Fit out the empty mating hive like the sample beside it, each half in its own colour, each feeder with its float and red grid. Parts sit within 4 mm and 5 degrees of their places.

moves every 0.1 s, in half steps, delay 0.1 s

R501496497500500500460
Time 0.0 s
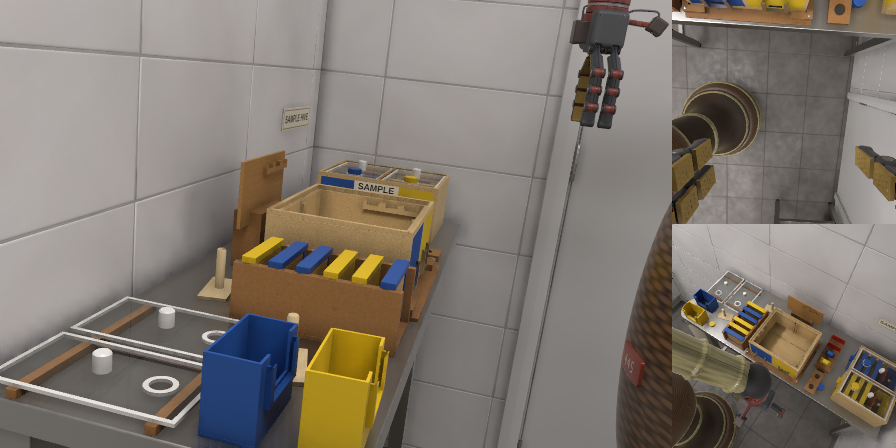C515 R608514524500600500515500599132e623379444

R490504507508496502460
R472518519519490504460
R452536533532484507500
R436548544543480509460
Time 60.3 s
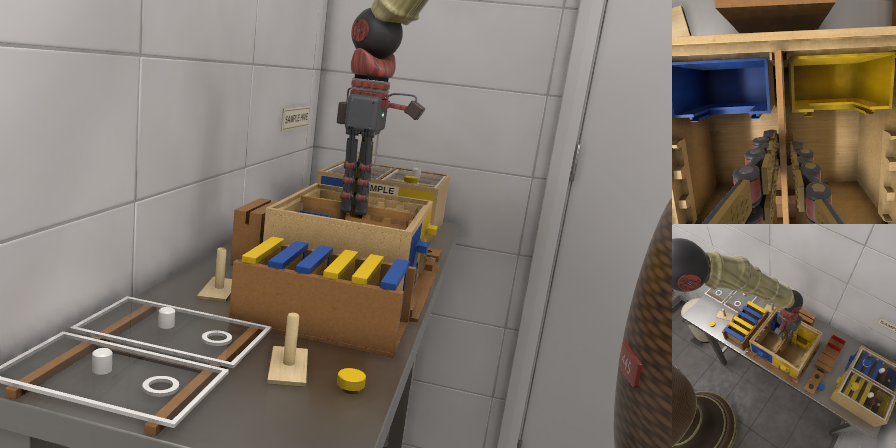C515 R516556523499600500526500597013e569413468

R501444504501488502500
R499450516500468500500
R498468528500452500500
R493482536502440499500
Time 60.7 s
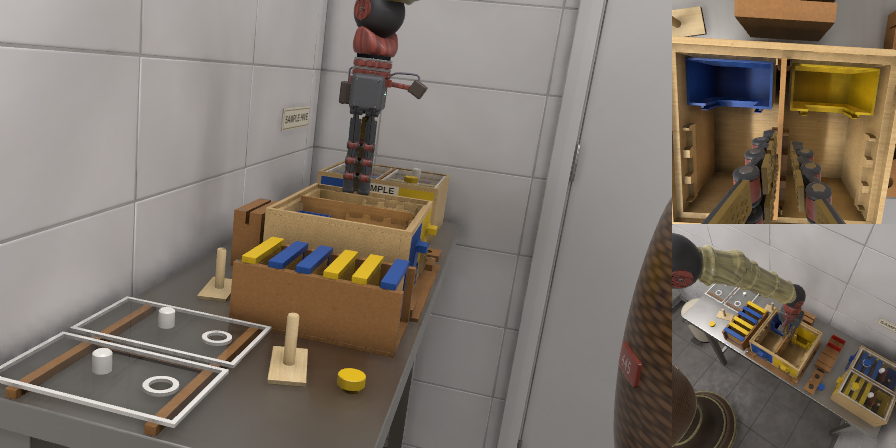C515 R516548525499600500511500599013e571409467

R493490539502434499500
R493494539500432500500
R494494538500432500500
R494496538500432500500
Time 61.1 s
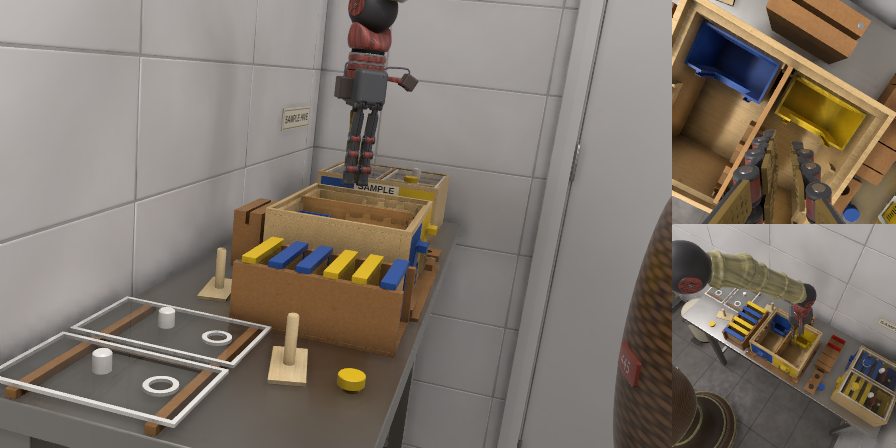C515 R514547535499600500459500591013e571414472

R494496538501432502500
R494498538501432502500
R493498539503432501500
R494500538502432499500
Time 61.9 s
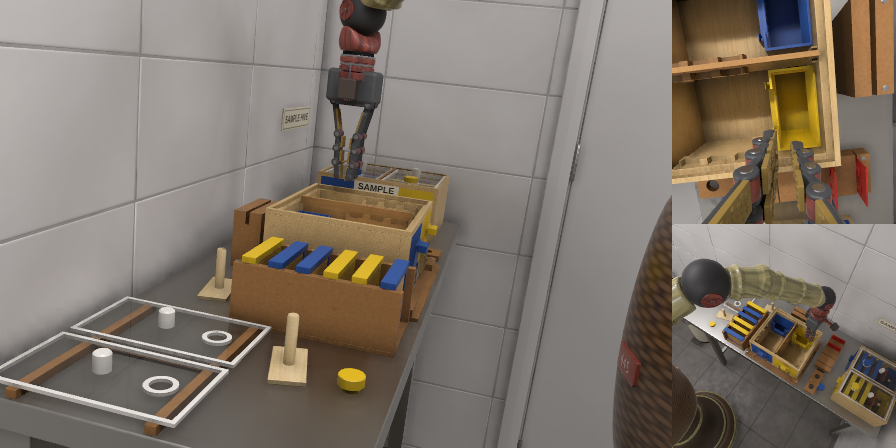C515 R511547550500600500405500530013e569424479

hold
hold
hold
R503496498
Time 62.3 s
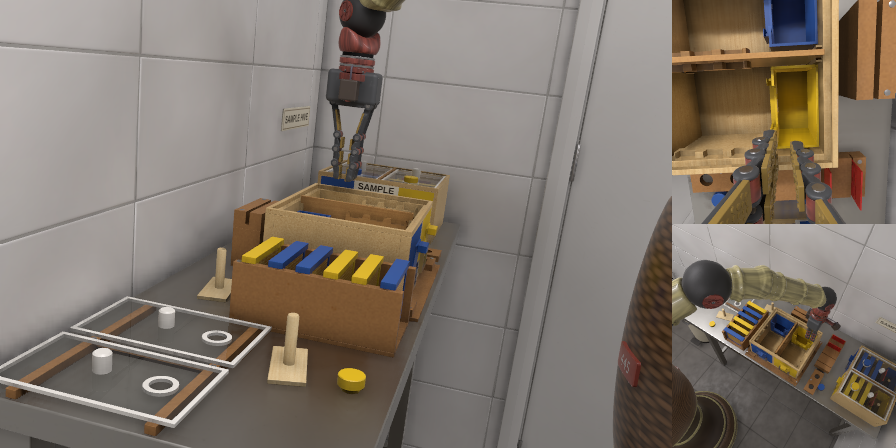C515 R511548550500600500404500526013e569425480

hold
R505494497
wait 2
R503496498500498500500
hold
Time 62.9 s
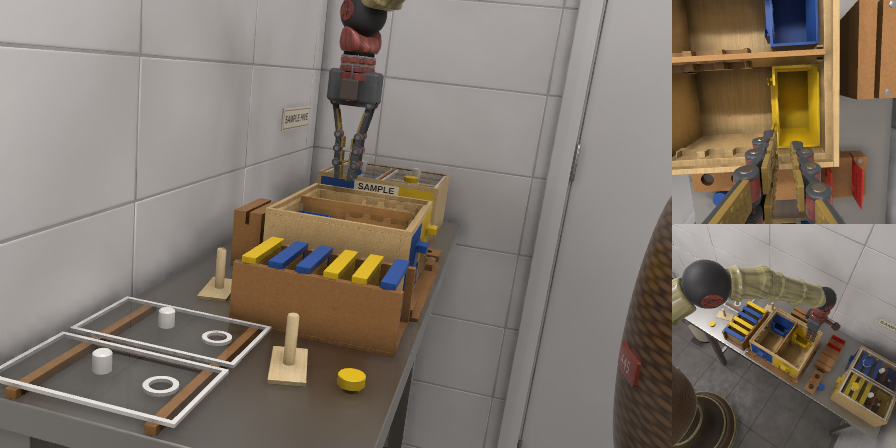C515 R511547550499600500404500526013e569424480

B500499500
B504492500
B511479500
B518466500
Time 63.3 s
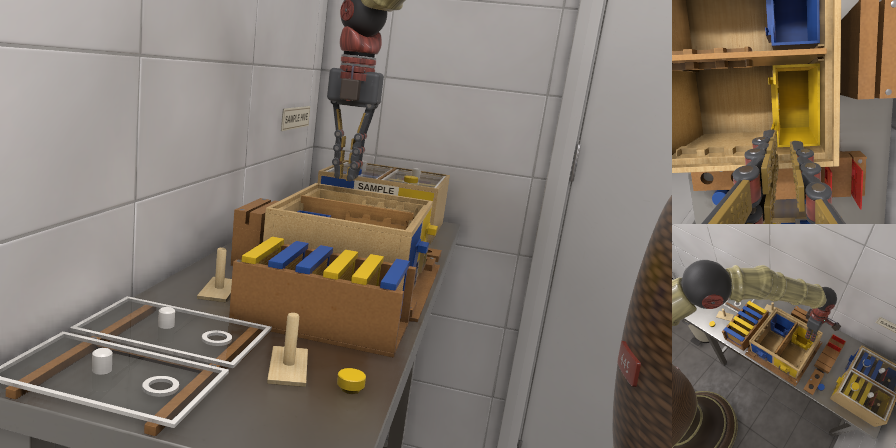C515 R511547551499600500403499526013e568425484

B522456500
B524451500
R503496501 B524452500
B520460500
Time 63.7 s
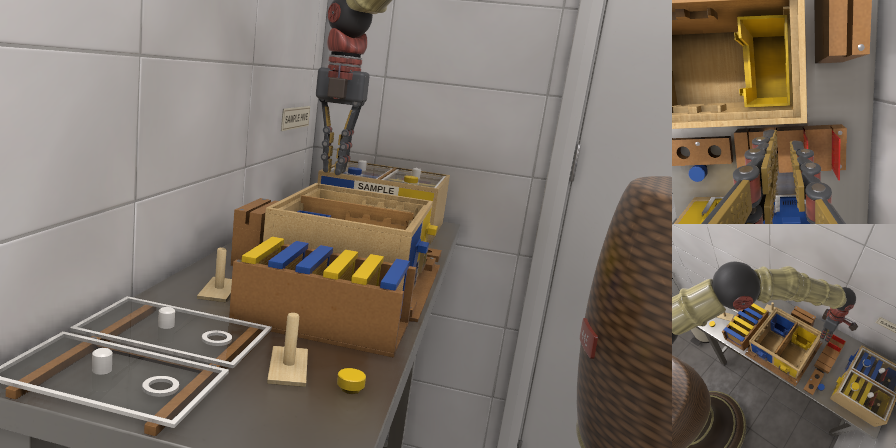C515 R504548573500600499403500526013e561425505

B514472500
B506487500
hold
hold
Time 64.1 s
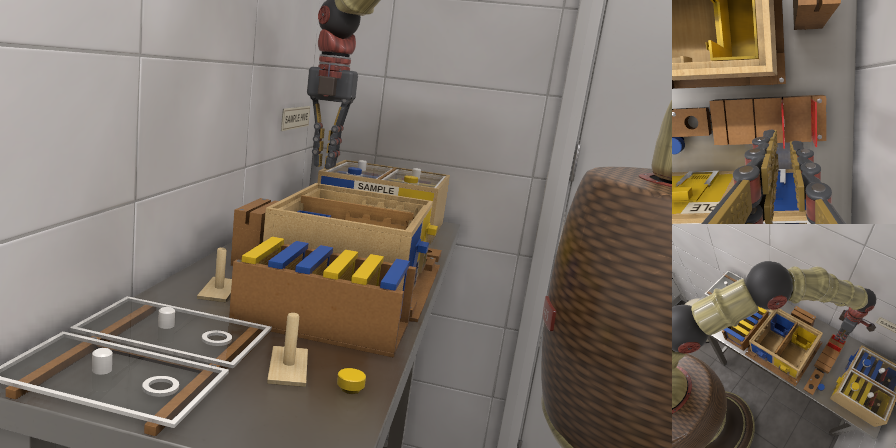C515 R501548583500600499403500526013e560423511

hold
hold
hold
hold
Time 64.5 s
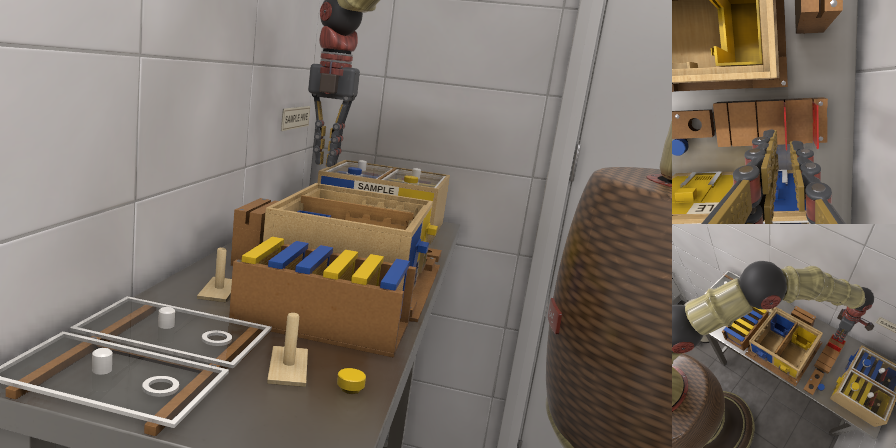C515 R501547582500600500403500526013e559425512

hold
hold
hold
hold
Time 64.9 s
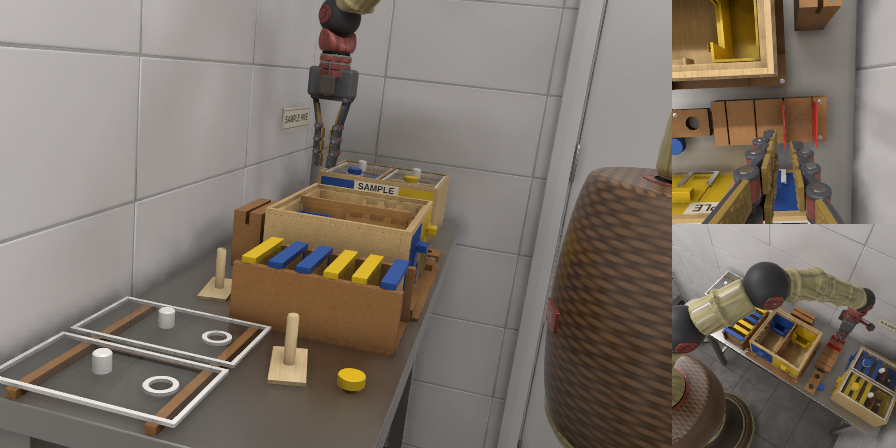C515 R501547582499600500403500526013e559424512

R502516499
R502534499
R502544496
R501542497
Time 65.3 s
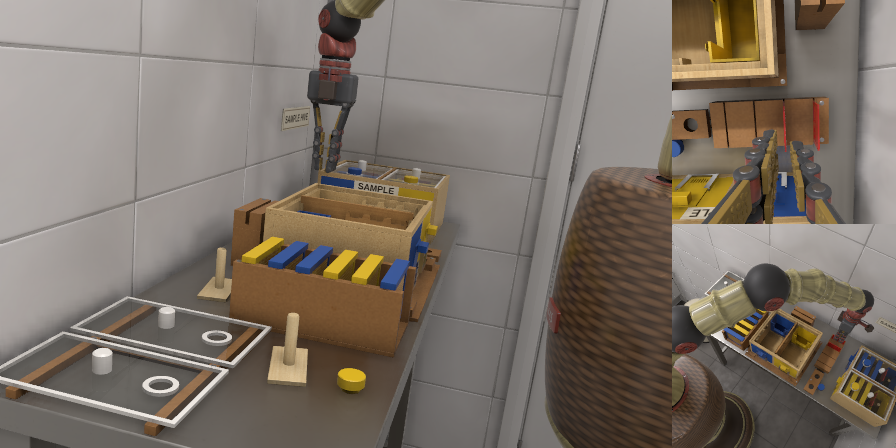C515 R501553582500600499403500526013e558428513

R501542494
R502542496
R502542496
R502542496
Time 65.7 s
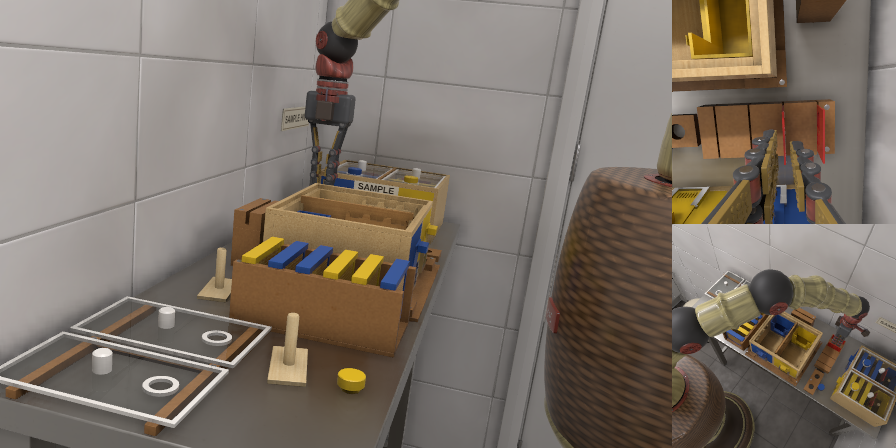C515 R501562582500600499403500526013e556434515

R502538496
R502534496
R502526496
R501518497
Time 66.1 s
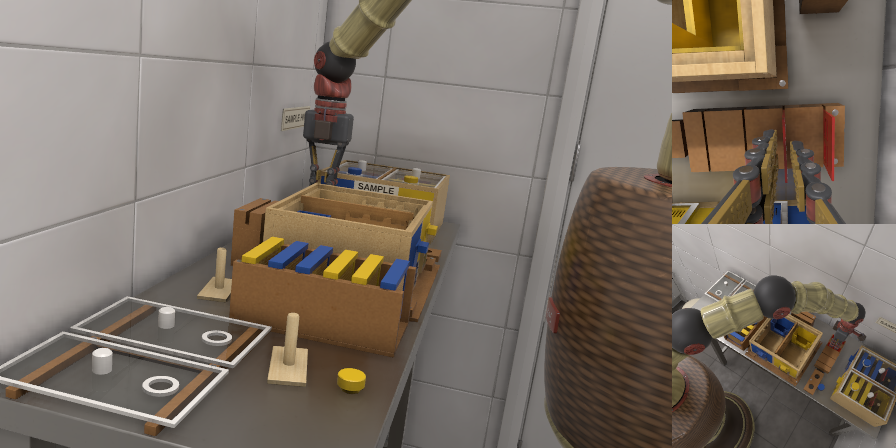C515 R501571582500600499403500526013e555439516

R502508496
hold
hold
hold
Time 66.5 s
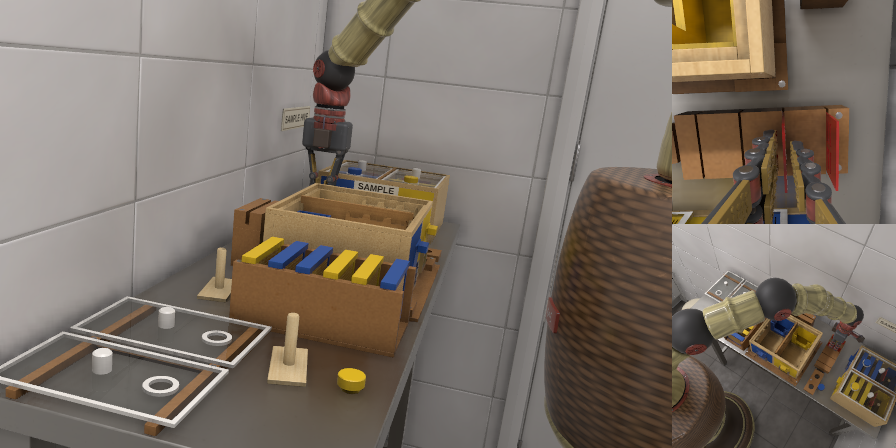C515 R501573582500600500403500526013e555440517

R502496499
R502496499500500500487
hold
hold
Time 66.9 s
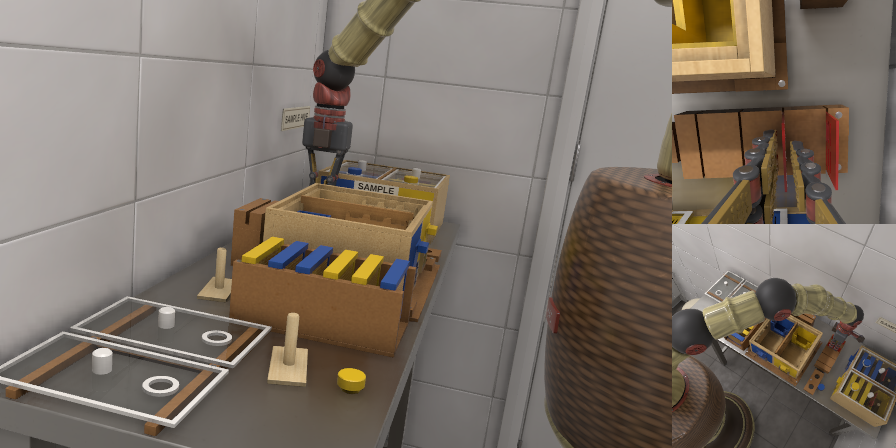C515 R501573582500600499403500526013e555440517

hold
hold
hold
hold
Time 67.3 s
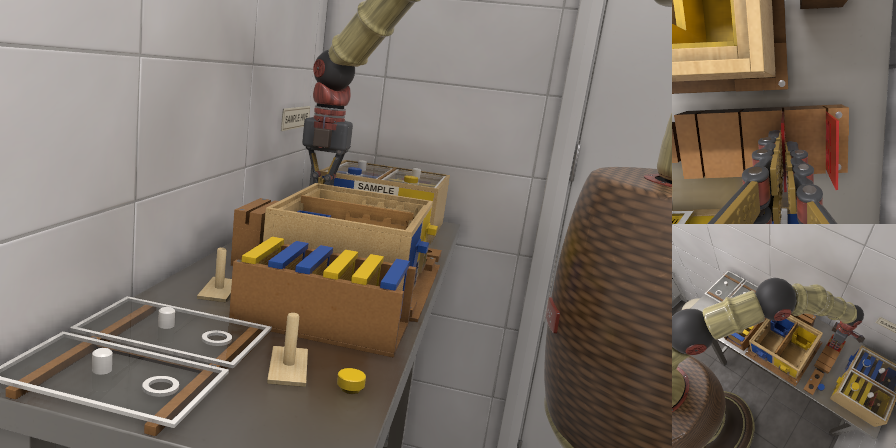C515 R501573582500600499403500526002e555440517

hold
R503482498
R503456498
R502426496
R503406493
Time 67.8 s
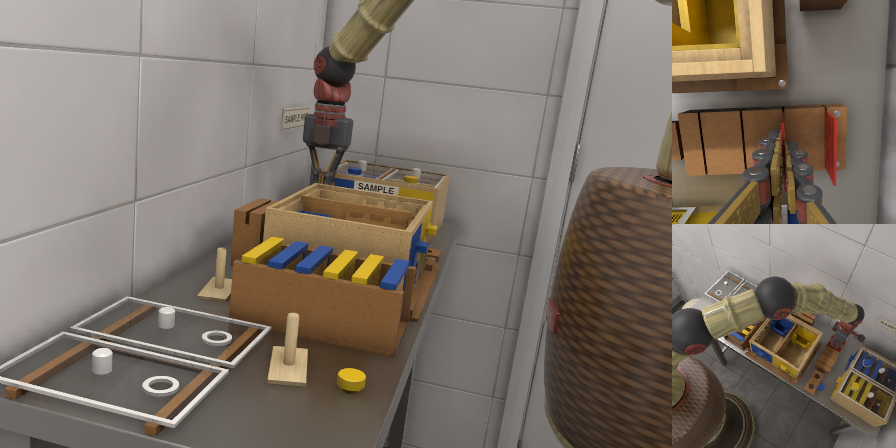C515 R501568582500600500403500526002e556435515

R505396487
R507392475
R512394458497500499500
R517402440
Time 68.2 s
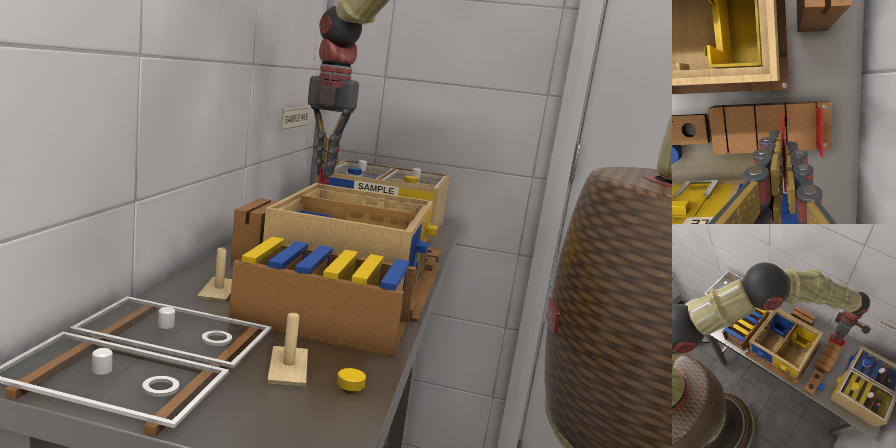C515 R502547578499600500403499526002e561419508

R523418421496500501500
R529436405
R534454397494500499500
R533466392493500500500
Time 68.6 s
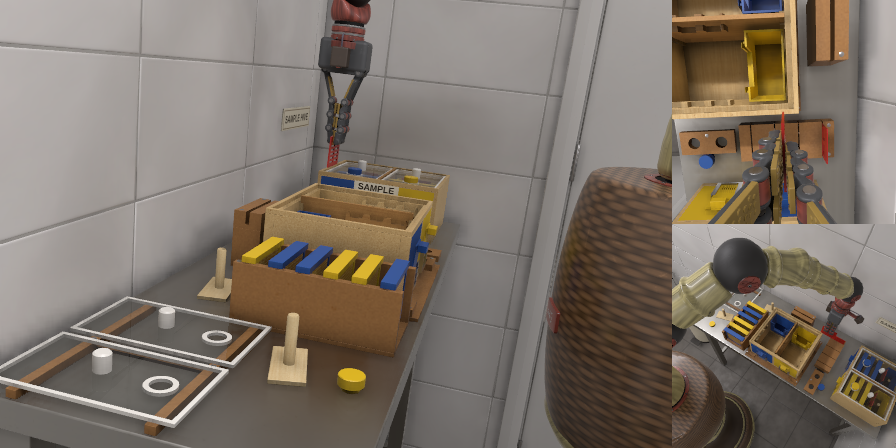C515 R507532562498600499403499526002e567402496

R529482398
R527500409494500499500
R521530435494500499500
R510562469
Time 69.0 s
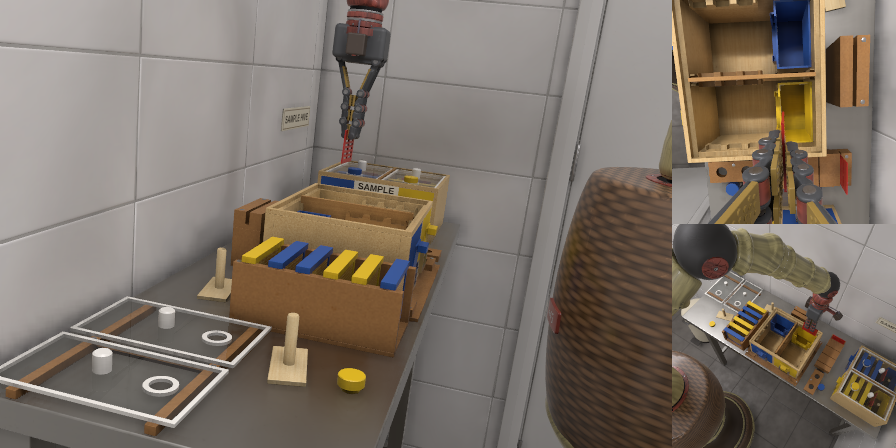C515 R512530542498600496403499526002e571395487

R503578493
R502576499
R503552498
R505522494
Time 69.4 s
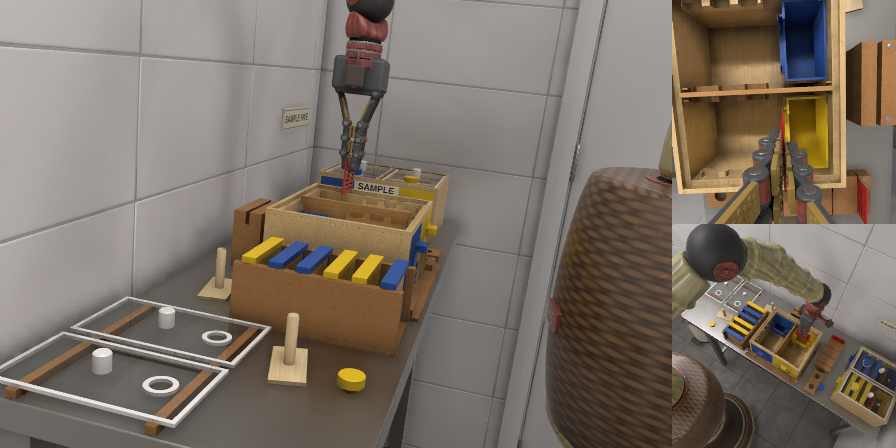C515 R512544540499600494403500526002e566401491

hold
hold
hold
hold
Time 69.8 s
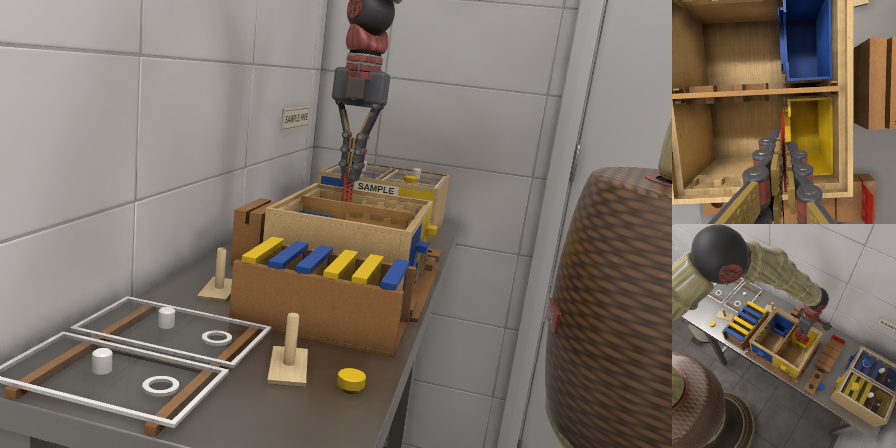C515 R513547540498600494403500526002e566402492

hold
R497498499
hold
hold
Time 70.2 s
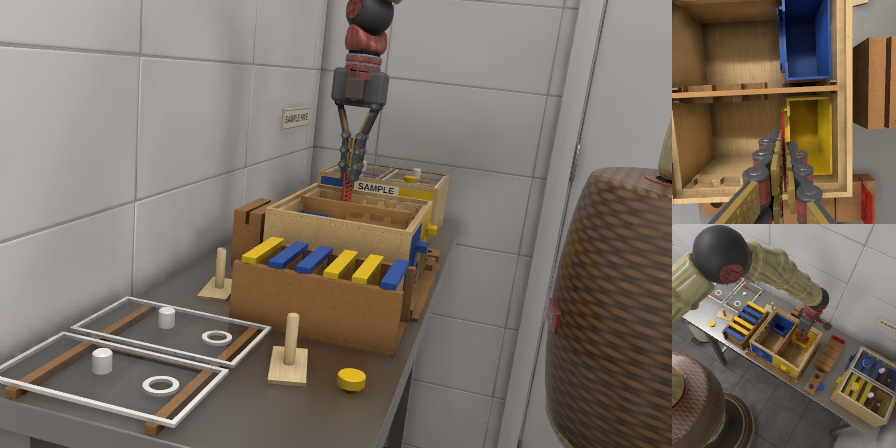C515 R512547540498600494403500526002e565403492

hold
R503506498
R502514499
R500514500
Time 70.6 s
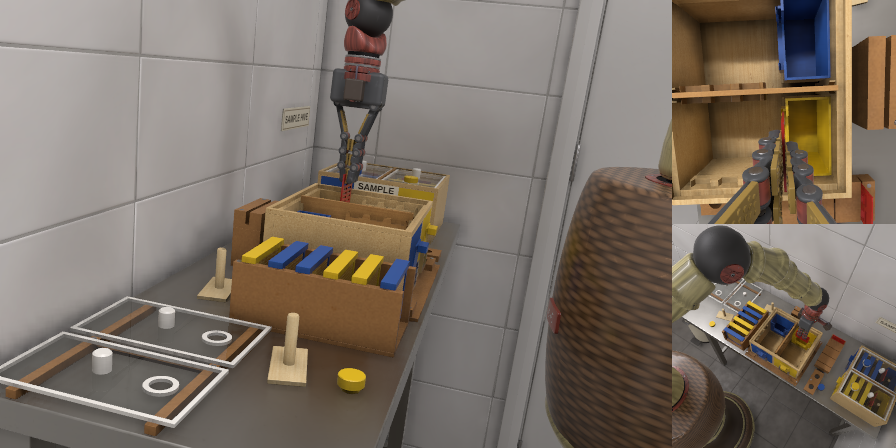C515 R512548540498600494403500526002e565403492

R496504501
R496498501
R497496499498500501500
R500498500494500502500
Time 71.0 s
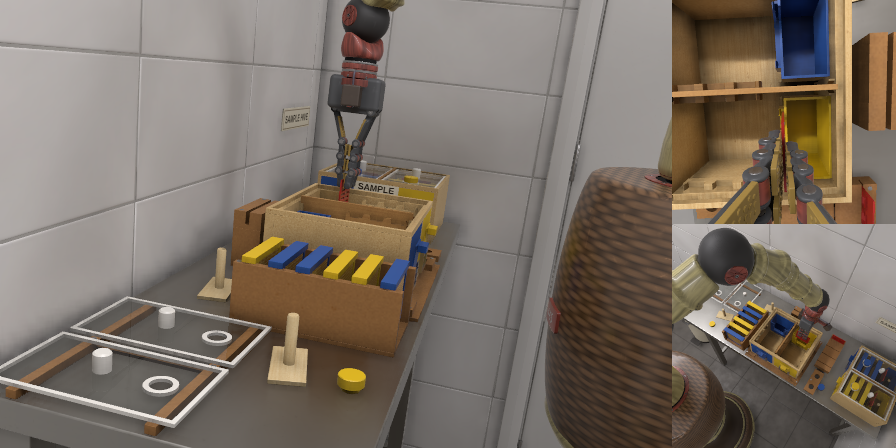C515 R511550541498600494403500526002e564405494

R502500503492500503500
R503502505
R505500504497500502500
R504498502
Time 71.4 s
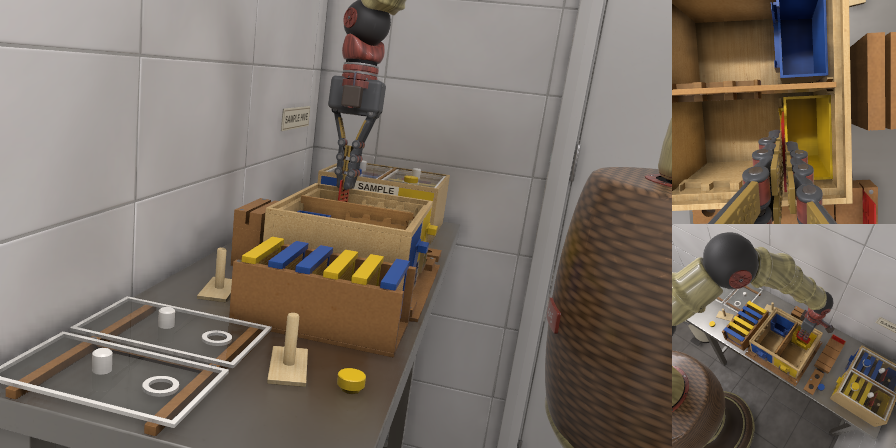C515 R511551542497599489403500526002e564407496

R504498502
R502506499502500499500
R501516494506500498500
R501528487514500495500
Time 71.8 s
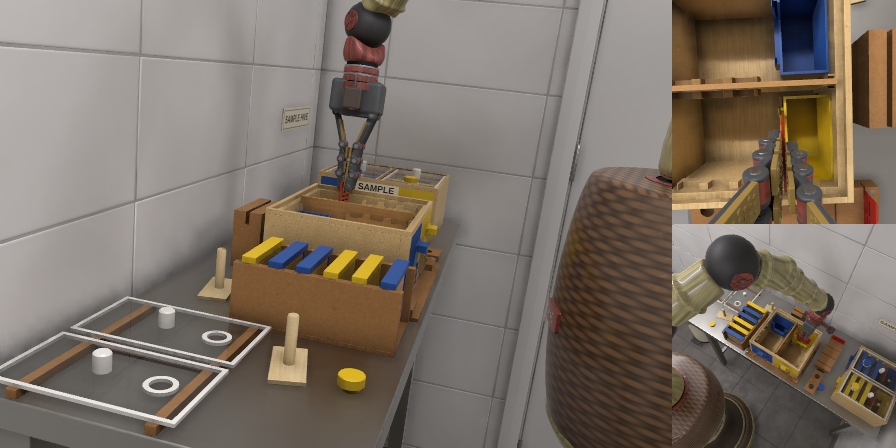C515 R512552543497599490403500526002e564407497

R501532484518500495500
R501530487515500497500
R502526492
R503514498
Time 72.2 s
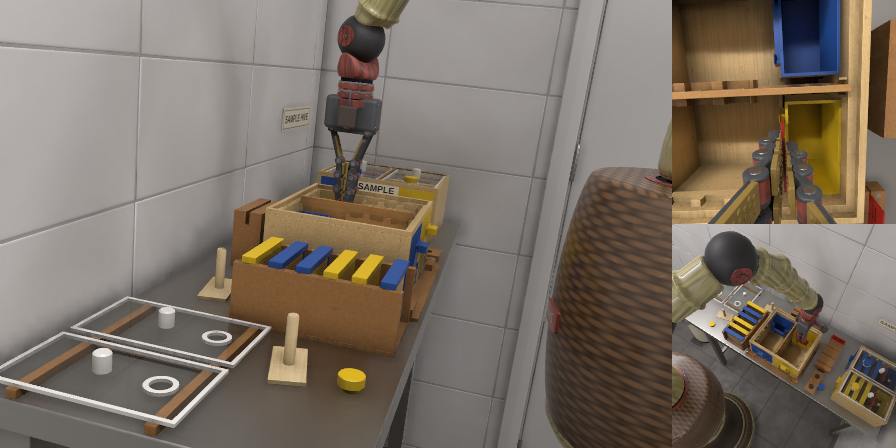C515 R511560540500600500403500526002e560410494

hold
R503498501
hold
hold
R501498497500500500510
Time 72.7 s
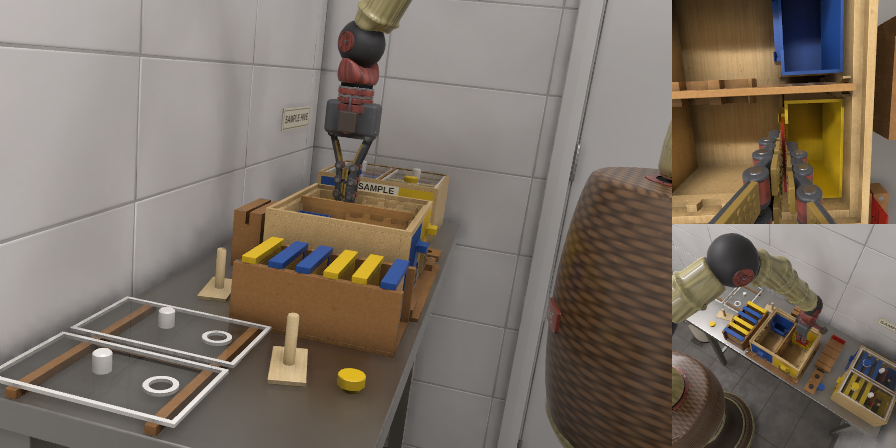C515 R511561541500600500403500526002e560410495

R501498497500500500506
hold
hold
hold
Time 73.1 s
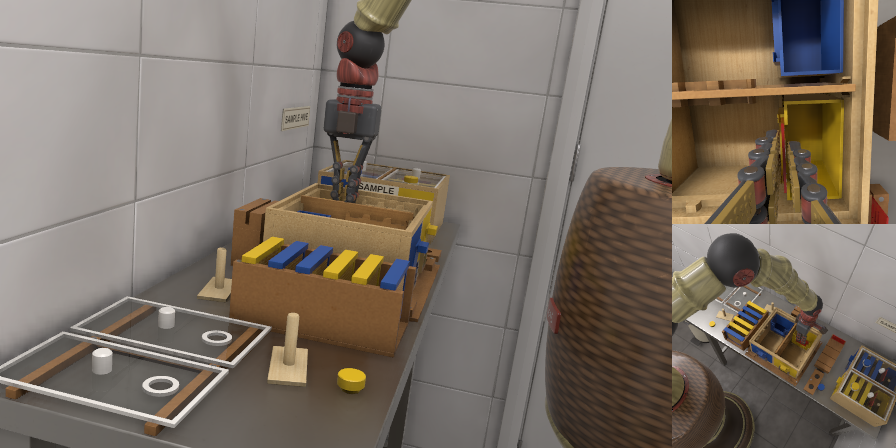C515 R511561541500600500403500526012e560410495

hold
R503484498
R503462498
R502440499
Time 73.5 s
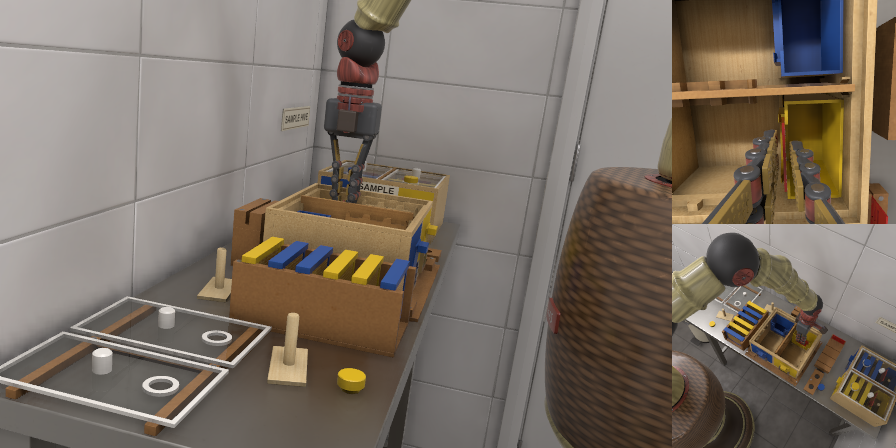C515 R511558541500600500403500526012e561408494

R500428500
R495430513
R480440538
R466462564
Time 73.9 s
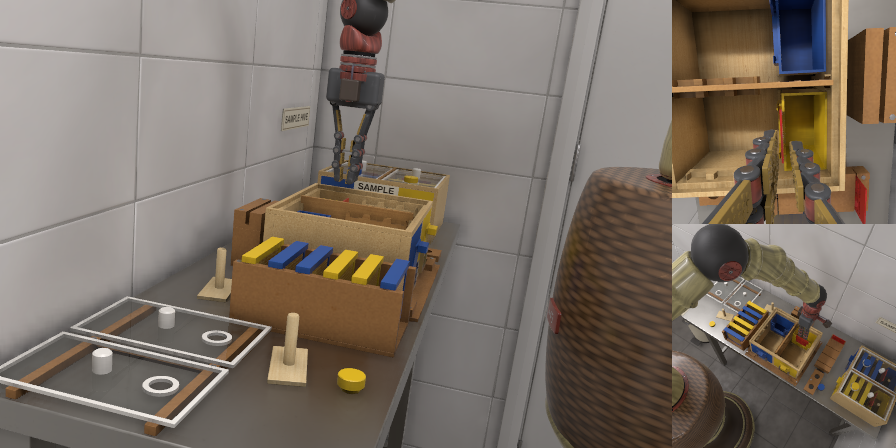C515 R510545544499600500403500526012e564403492

R458490580
R457516585
R457528585
R457532583
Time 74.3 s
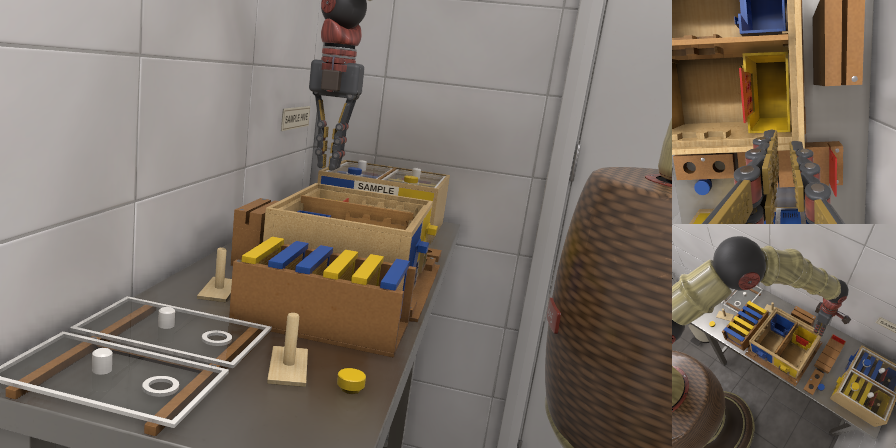C515 R500546562500600499403501526012e559414501

R459536579
R460542576
R463550574
R470556562504500502500
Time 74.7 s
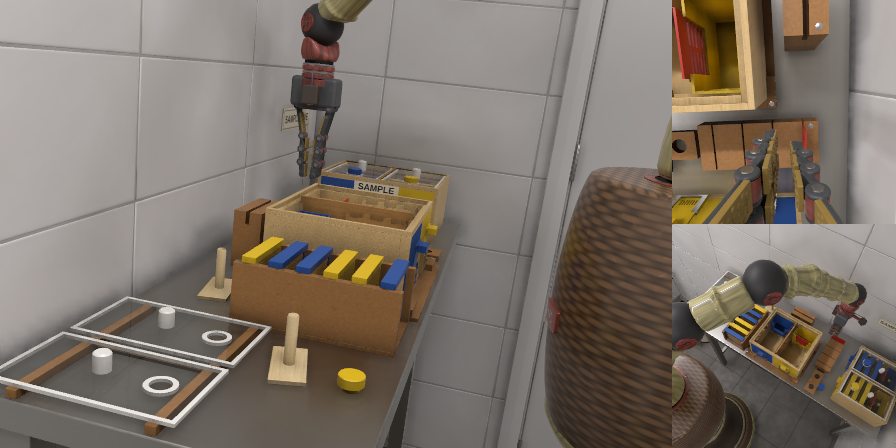C515 R492556579501600499403501526012e553434512

R479556541
R489542520
R498518504
hold
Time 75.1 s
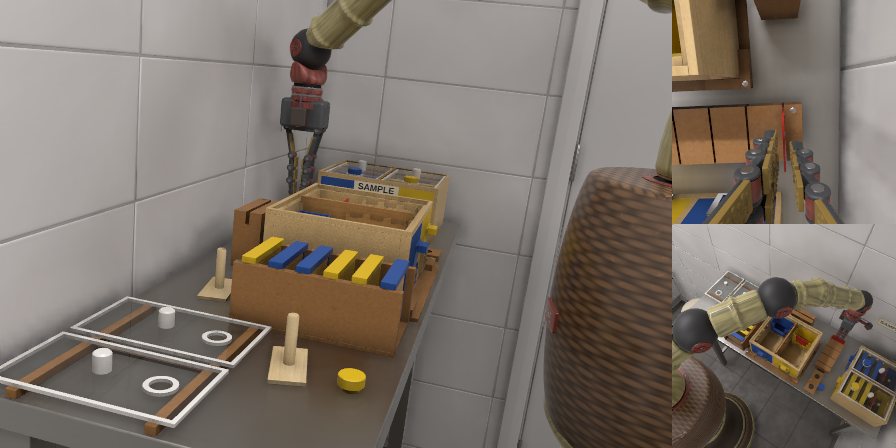C515 R489565585500600500403500526012e551445516

hold
R502498496
hold
R501498497
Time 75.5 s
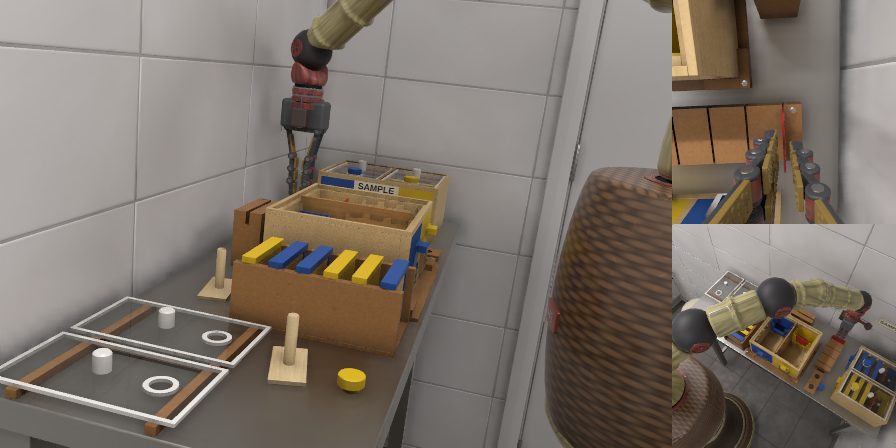C515 R489565585500600500403500526012e551445516

R502496496
hold
hold
R502496496
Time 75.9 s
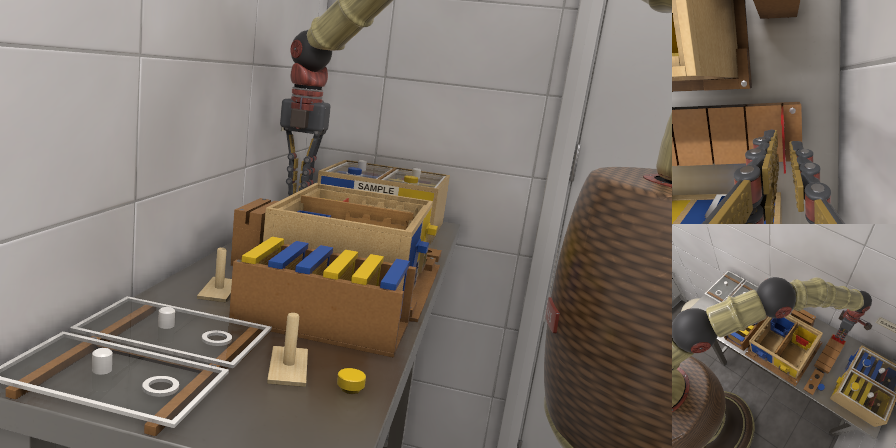C515 R489565585500600500403500526012e551445516

hold
hold
R501508497
R502520496
R502528496
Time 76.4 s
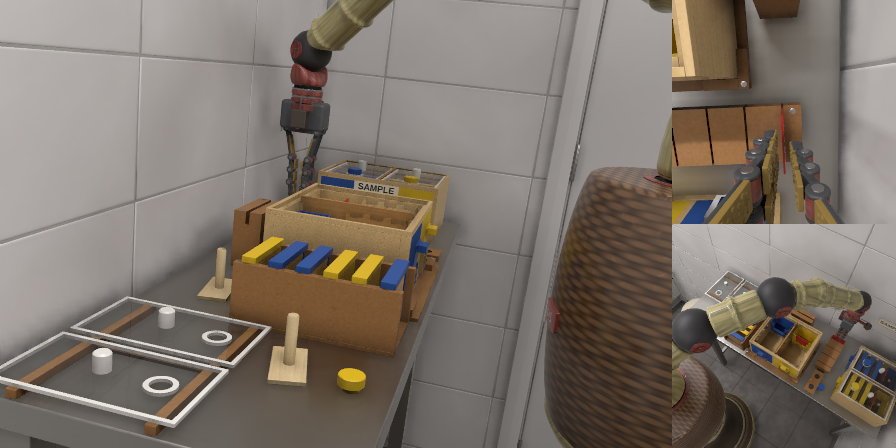C515 R488567585500600500403500526012e550446516

R503526498
R503522498
R503514498
R502506496
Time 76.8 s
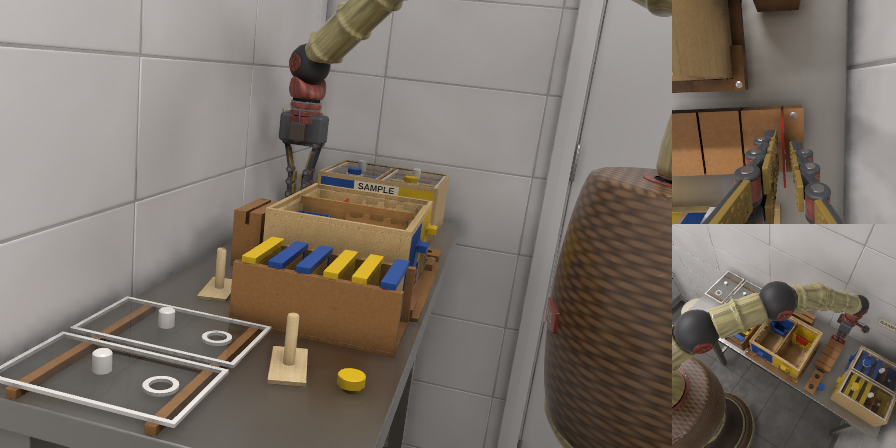C515 R489573585500600500403500526012e550450517

hold
hold
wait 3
R503494498
R503492498
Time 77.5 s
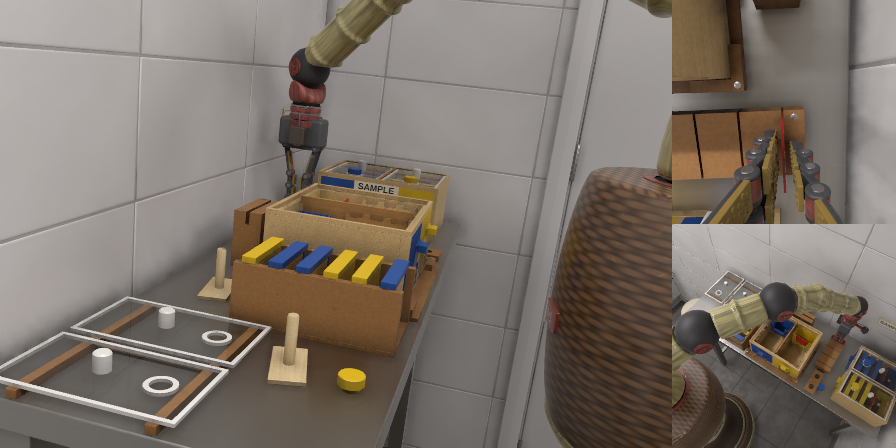C515 R489574585500600500403500526012e550450517

hold
hold
hold
R502496496500500500488
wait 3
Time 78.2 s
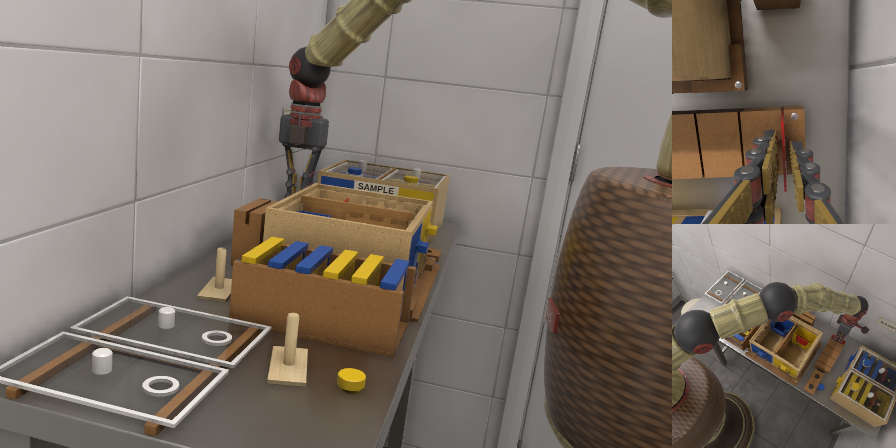C515 R489573585500600500403500526012e550450517

hold
hold
hold
hold
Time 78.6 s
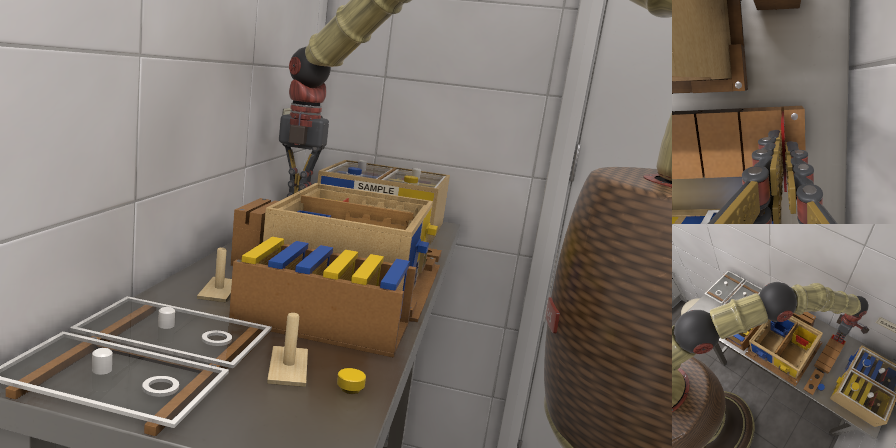C515 R489573585500600500403500526002e550450517

hold
hold
R503484498
R503460498
R502434496
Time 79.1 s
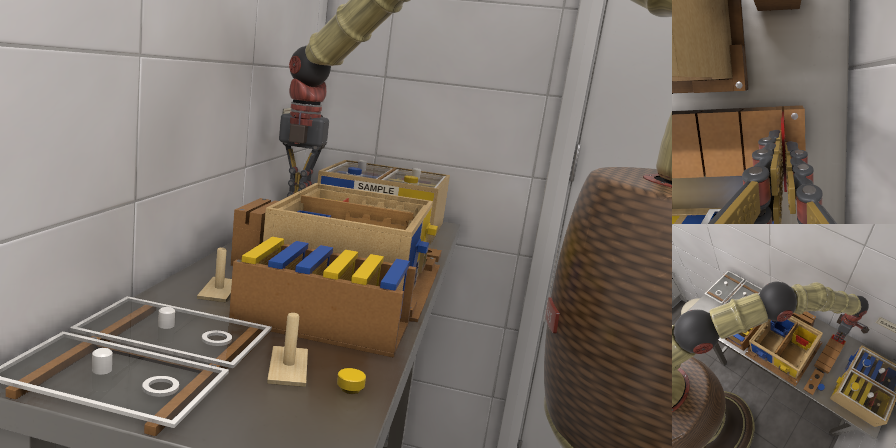C515 R489570585500600500403500526002e550448516

R503416491
R507410478
R511408459
R514414439497500499500
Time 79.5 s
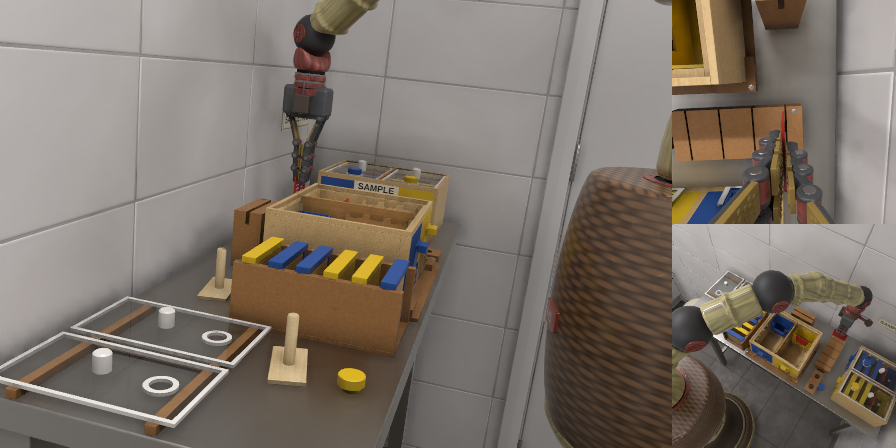C515 R490553581499600501403499526002e553433511

R517424423
R521438410
R522450405497500499500
R523460399496500501500
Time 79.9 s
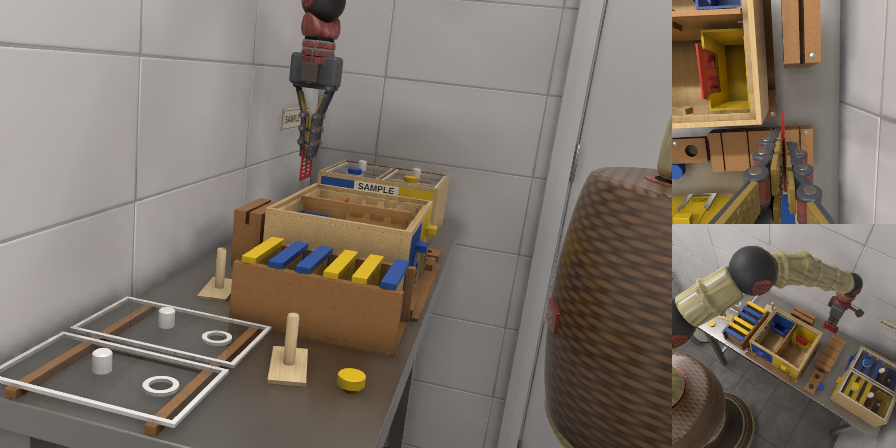C515 R493541566499600500403499526002e556418503

R523464399
R524468396
R524472396496500498500
R524472394494500499500
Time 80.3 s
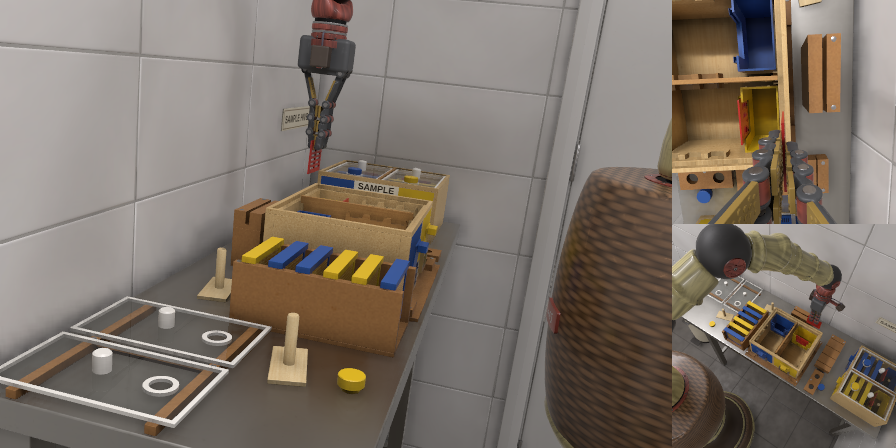C515 R498534543498600499403499526002e562401488

R522474395
R525476395
R525478395497500499500
R523488402496500501500
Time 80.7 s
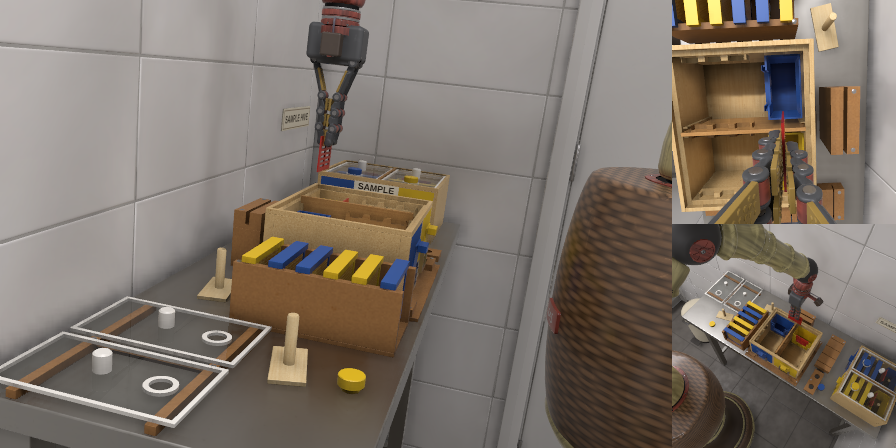C515 R502529521498600497403499526002e568391476

R518506420
R511532446
R506558477
R503576493
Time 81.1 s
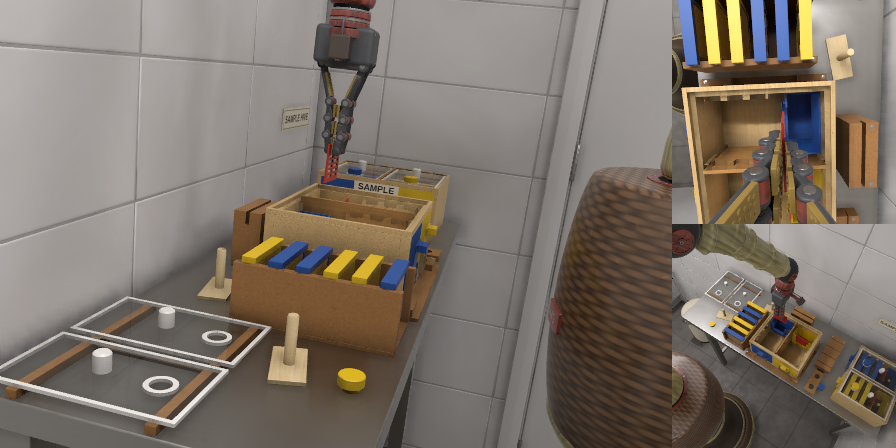C515 R504535509498600495403500526002e567391472

R503572501
R503548501
R503520498
hold
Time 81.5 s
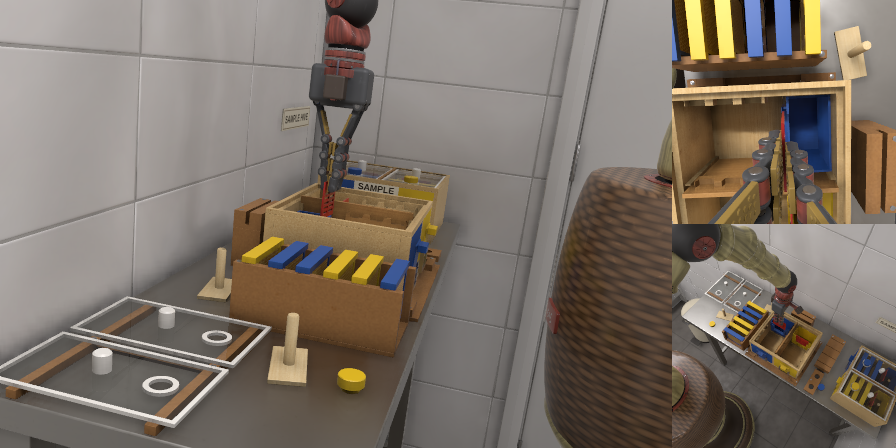C515 R504547509498600495403500526002e562397475

hold
hold
R501508497500498500500
R499516496
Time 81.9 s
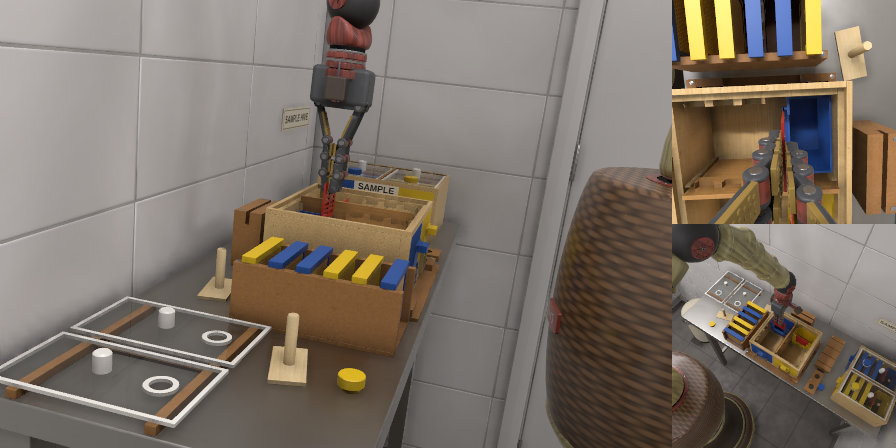C515 R504547509498600495403499526002e562397475

R499514496
R496504498
R497498499498500501500
R498498501
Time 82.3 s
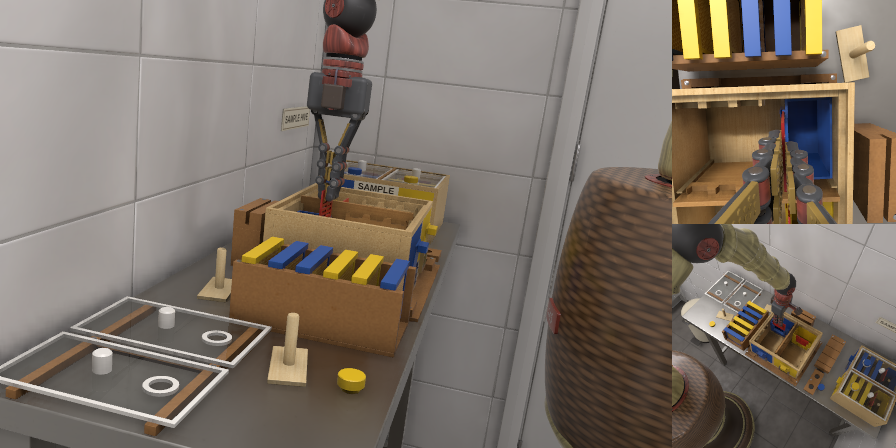C515 R503550509498600495403499525002e560399476

R501500502494500502500
R502502503492500503500
R503500505
R503498505498500501500
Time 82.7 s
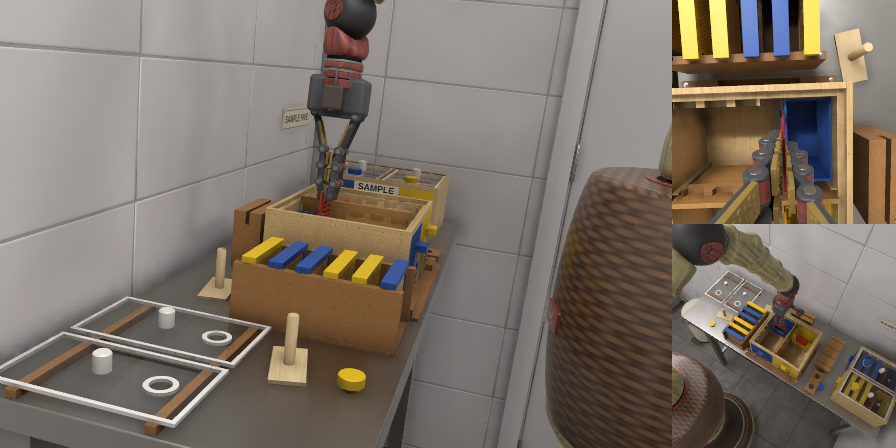C515 R503551510497600491403499525002e560400478

R504498502
R503500501
R503506498
R502516496504500499500
